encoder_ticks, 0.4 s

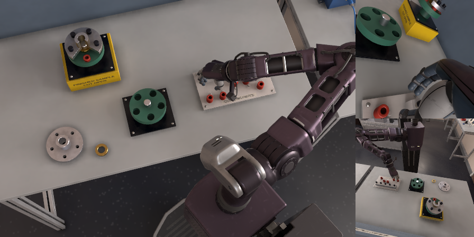R joints -26 99 7 136 55 -40 44, 382 -251 950, 0 0 -100, 93 37 0, 30, tips 13 18 104, 20 60 105, 5 61 105, -8 34 56, -18 33 50. Torso joints 674. Base. Camera -19 200 2195, 28 -23 -93, -62 -78 0
1749,3177,2128,3596,2676,1590,2549,30,13,18,104,20,60,105,5,61,105,-8,34,56,-18,33,50,674,0,0,2048

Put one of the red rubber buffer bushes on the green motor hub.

1585,3175,2173,3584,2529,1655,2610,30,13,18,104,20,60,105,5,61,105,-8,33,55,-19,33,50,674,0,0,2048
